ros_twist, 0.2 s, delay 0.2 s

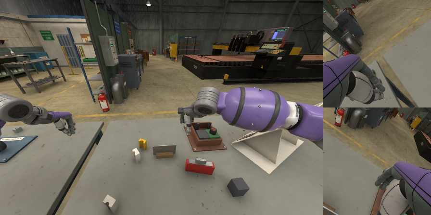R 556 -157 167, 0 2 -100, 100 0 0, 72, tips 15 3 124, 23 90 125, 6 90 125, -10 41 66. L 560 380 169, -1 0 -100, -100 4 1, 0, tips 15 -44 124, 24 -53 126, 6 -51 125, -10 -41 60. Base. Head -5 31. Camera 163 -8 520, 85 -7 -51, -8 -100 0

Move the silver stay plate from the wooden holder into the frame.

right_twist: {linear: {x: -0.056, y: 0.164, z: -0.084}, angular: {x: -0.04, y: -0.01, z: 0.03}}
right_gripper: {position: 0.072}
right_thumb: {thumb_x: 0.000, thumb_y: 0.000, thumb_z: 0.000}
right_index: {index_x: 0.000, index_y: 0.000, index_z: 0.000}
right_middle: {middle_x: 0.000, middle_y: 0.000, middle_z: 0.000}
right_ring: {ring_x: 0.000, ring_y: 0.000, ring_z: 0.000}
left_twist: {linear: {x: 0.000, y: 0.000, z: 0.000}, angular: {x: 0.00, y: 0.00, z: 0.00}}
left_gripper: {position: 0.000}
left_thumb: {thumb_x: 0.000, thumb_y: 0.000, thumb_z: 0.000}
left_index: {index_x: 0.000, index_y: 0.000, index_z: 0.000}
left_middle: {middle_x: 0.000, middle_y: 0.000, middle_z: 0.000}
left_ring: {ring_x: 0.000, ring_y: 0.000, ring_z: 0.000}
cmd_vel: {linear: {x: 0.000, y: 0.000}, angular: {z: 0.00}}
head: {pan: 0.00, tilt: 0.00}
